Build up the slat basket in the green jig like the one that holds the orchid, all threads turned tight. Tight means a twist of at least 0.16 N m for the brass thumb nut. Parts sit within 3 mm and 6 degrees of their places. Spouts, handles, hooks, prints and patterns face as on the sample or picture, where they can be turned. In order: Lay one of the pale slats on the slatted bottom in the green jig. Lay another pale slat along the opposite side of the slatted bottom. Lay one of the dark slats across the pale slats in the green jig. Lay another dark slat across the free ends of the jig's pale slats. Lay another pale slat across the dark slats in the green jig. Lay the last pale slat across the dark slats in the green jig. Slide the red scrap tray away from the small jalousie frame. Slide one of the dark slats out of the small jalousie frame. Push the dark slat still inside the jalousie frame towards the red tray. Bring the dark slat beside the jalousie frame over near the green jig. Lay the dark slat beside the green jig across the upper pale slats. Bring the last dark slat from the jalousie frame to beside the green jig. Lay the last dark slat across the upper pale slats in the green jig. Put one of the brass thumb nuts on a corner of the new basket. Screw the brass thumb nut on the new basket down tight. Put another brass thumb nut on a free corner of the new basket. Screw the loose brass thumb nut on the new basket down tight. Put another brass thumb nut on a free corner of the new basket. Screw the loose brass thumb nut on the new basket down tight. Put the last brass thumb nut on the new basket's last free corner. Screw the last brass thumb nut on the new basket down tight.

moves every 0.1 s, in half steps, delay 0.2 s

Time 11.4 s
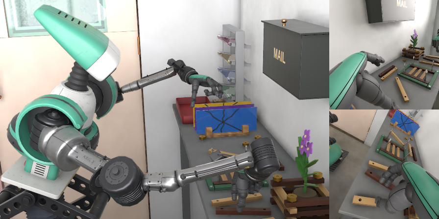C516 R545635502489599506495494600031t515524624i524570625m506570625r490540566l479539559e477604487 L535606655504571429418543538096t515512623i524395624m506394625r490460566l479461560e436612710

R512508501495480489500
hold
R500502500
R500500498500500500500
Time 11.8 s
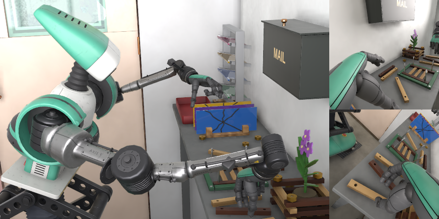C516 R549638502499600499475500597031t515524624i524570625m506570625r490540566l479539559e480602491 L535606655504571429418543538096t515512623i524395624m506394625r490460566l479461560e436612710

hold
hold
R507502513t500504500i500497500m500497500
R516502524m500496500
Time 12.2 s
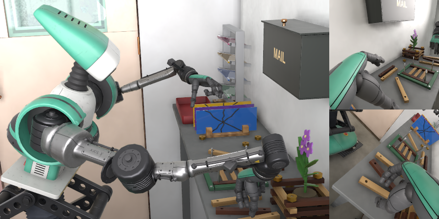C516 R549638502499600499474500597031t515524624i524570625m506570625r490540566l479539559e480602491 L535606655504571429418543538096t515512623i524395624m506394625r490460566l479461560e436612710

R519502528502498498500
R518500524i500501500m501500500
R511500513500498500500t500505499i500498500m500498500r500500498l500500499
Rt500499500i500501500m500501500r501500500l500500501
